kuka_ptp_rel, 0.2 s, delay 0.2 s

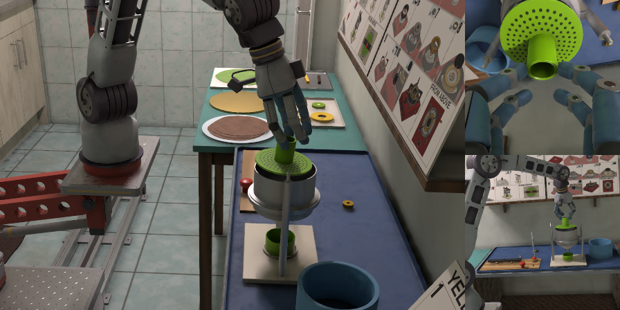R joints 48 20 85 15 58 -132, 779 -430 274, 36 -7 -93, 20 98 0, 32, tips 19 -24 147, 18 24 147, -18 21 146, -18 -21 146. Torso joints 305. Camera 695 -1388 675, -3 91 -42, 100 4 2

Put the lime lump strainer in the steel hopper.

PTP_REL {A1 -0.44, A2 2.16, A3 -3.23, A4 -2.10, A5 3.87, A6 1.98}
GRIP(16.0)
SET_index({index_x 0.0, index_y 1.4, index_z -0.1})
SET_middle({middle_x 0.0, middle_y 1.1, middle_z 0.2})
SET_ring({ring_x 0.0, ring_y -1.5, ring_z 0.2})
